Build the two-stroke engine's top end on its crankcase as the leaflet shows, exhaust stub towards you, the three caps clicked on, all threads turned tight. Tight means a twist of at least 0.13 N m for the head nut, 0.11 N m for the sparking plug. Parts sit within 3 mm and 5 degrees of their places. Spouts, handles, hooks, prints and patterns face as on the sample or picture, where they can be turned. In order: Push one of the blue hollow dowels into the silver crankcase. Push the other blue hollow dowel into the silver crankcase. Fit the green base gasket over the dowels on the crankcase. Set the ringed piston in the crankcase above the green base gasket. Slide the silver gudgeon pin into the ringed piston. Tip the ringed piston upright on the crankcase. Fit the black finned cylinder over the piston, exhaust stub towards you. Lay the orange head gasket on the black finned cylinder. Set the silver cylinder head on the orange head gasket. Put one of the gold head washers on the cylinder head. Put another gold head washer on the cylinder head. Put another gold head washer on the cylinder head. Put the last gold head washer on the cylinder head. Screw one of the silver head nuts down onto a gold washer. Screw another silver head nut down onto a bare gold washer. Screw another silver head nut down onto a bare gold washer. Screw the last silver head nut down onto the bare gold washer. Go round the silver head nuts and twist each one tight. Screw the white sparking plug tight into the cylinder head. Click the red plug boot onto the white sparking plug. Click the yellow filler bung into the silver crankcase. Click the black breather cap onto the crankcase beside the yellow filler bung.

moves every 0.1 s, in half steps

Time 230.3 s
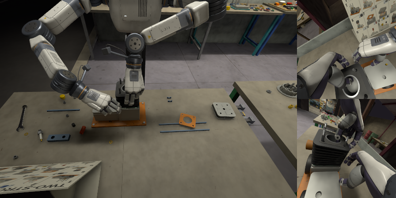C546 R465625352533593514588475460051t515513625i524580626m506580626r490540566l479540560e378571415 L483610358481597518482479596040t515481625i523425626m506426625r490460568l479461559e561530402

R459466480498504502500 L498438502r500500502
R438444482495510507500 L500404502498498502500r500500499e514444513
R435432500492516511500 L502392502497494504500r500499497e516442515
R438424515490520512500 L501394504497490506500r500499497e517446517
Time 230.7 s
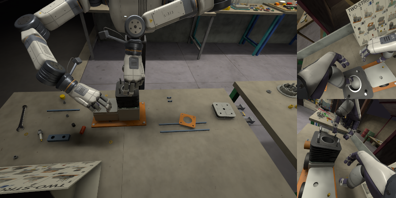C546 R456617349530595510587477456051t515513625i524580626m506580626r490540566l479540560e370565419 L482596358480597517481479596040t515481625i523425626m506426625r490460569l479461560e563520404

R439424519490520512500 L502394502496488509500r500500498e517452517
R439426519490520512500 L509412516496486511500e529456522
R440426517489520514500 L521440542494482513500r500500499e544464526
R440426517489520514500 L529482562494482513500e552482526
